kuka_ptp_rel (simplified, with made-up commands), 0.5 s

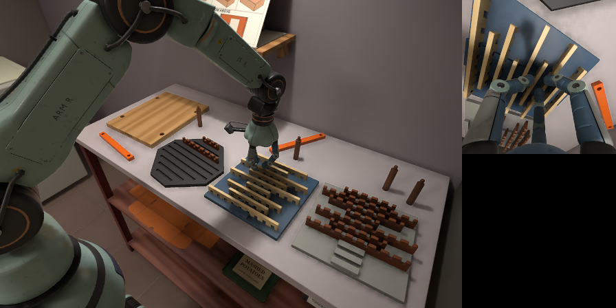R joints 17 38 89 3 49 -17, 516 -156 922, -3 2 -100, 100 -2 -3, 18, tips 0 -17 147, 15 9 146, -14 8 146. Torso joints 292. Camera -14 -470 1455, 61 48 -63, 60 -80 -3

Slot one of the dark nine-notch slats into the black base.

PTP_REL {A1 13.29, A2 3.83, A3 -7.04, A4 1.44, A5 3.22, A6 -16.04}
GRIP(17.9)
